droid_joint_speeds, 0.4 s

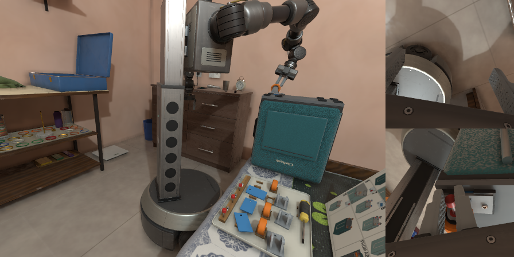R joints 108 -3 -127 69 -70 54 -66, 516 -62 919, -42 1 -91, 62 -72 -30, 14. L joints 56 96 -124 123 -26 -26 11, 131 525 674, 0 -1 -100, 100 4 0, 110. Torso joints 673. Base. Camera -270 -944 959, 29 91 -29, 96 -28 6

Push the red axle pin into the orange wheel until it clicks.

[0.00, 0.06, 0.05, 0.09, 0.00, -0.06, 0.04, 1.00, 0.00, 0.00, 0.00, 0.01, 0.00, -0.01, 0.00, 0.00, 0.000, 0.000, 0.000, 0.000]
